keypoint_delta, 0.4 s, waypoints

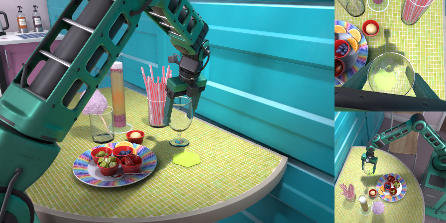R 39 415 971, -16 95 26, 84 0 54, 92. Camera 549, 0 37 93, 100 0 0

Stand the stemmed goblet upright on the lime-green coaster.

R524524449505500502496501498
